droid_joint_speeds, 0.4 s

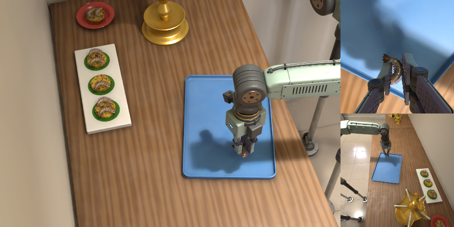R joints -107 105 87 106 -105 -89 -116, 517 380 883, 0 0 -100, -89 -45 0, 14. Torso joints 617. Base. Camera 695 1163 2106, 0 -59 -81, -100 5 -4

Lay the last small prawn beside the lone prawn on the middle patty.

[0.32, -0.06, -0.08, -0.04, 0.04, -0.10, 1.23, 0.90, 0.000, 0.000, 0.000, 0.000]
